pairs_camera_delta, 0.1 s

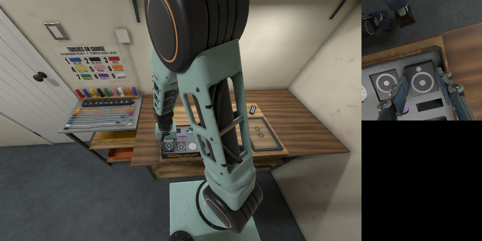R -67 143 693, 1 63 78, -100 6 -4, 51. Base. Camera 724, 0 -63 -78

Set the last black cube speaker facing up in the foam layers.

position x=+0 y=+0 z=+0 rotation rx=+0.0 ry=+0.0 rz=-0.1 grip=-8 | base forward=+0 left=+0 turn_left=+0.0
